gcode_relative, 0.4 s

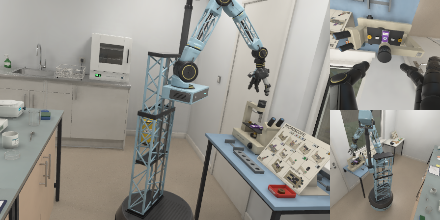R 520 388 415, 24 21 -95, -65 76 1, 84, tips 0 -55 176, 30 117 163, 0 53 178, -30 116 164. Base. Camera 669 -1648 683, -38 89 -25, 90 43 13

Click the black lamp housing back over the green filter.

G91 G1 X-31.8 Y-27.8 Z32.9 A0.0 B0.0 C0.0 S118.8
M100 (thumb) 0.0 -14.3 0.2
M100 (index) 0.0 1.7 -0.7
M100 (middle) 0.0 13.6 0.4
M100 (ring) 0.0 1.6 -1.6
